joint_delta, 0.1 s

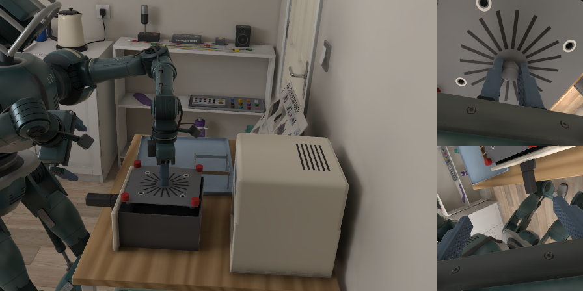R joints 92 59 -67 101 -47 87 -149, 409 -172 1078, -14 70 -70, 27 -65 -71, 110. L joints 107 14 -106 75 109 -83 -87, 517 38 933, 0 -1 -100, 58 -82 0, 21. Torso joints 313. Base. Camera 1090 -911 1587, -36 82 -44, 90 43 5

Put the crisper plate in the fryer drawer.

R501500501500501501501500 L499500496502499506501479 B500500500
